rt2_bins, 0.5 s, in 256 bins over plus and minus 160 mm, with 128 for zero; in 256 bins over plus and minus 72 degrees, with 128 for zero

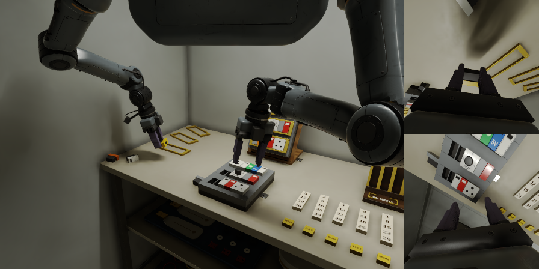R 168 -70 149, -3 15 -99, 19 -97 -15, 60. L 446 276 76, 6 -27 -96, 100 -4 7, 35. Base. Camera -560 -12 500, 93 10 -35, 10 -99 -1

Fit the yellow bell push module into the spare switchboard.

0 187 170 163 144 131 39 93 75 35 154 71 113 145 255 128 128 128
